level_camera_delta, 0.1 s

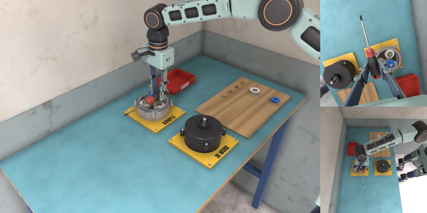R -11 576 851, 0 100 0, -69 -1 73, 32. Base. Camera 1583, -1 60 80, 100 1 0

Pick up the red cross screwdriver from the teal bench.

R481505457500545500468 B500500500
